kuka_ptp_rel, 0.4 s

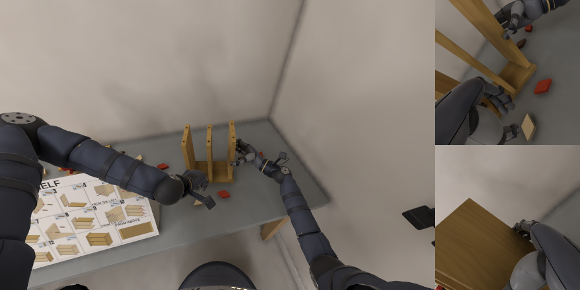R joints 11 12 -9 83 105 -47 1, 560 -59 163, -3 100 4, 100 3 2, 96, tips 17 -13 121, 21 117 117, 4 117 118, -13 116 116, -28 111 98. L joints 91 34 -124 132 26 -65 99, 401 67 120, 0 0 -100, -93 38 0, 21, tips 15 -29 125, 24 -64 125, 6 -65 125, -10 -40 66, -21 -39 60. Torso joints 779. Base. Head 0 47. Camera 129 0 670, 68 0 -73, 0 -100 0

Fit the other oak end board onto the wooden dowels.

R: PTP_REL {A1 -0.27, A2 0.15, A3 0.18, A4 0.26, A5 0.07, A6 -0.13, A7 0.01}
R: SET_thumb({thumb_x -1.0, thumb_y 0.1, thumb_z 0.1})
L: GRIP(20.4)
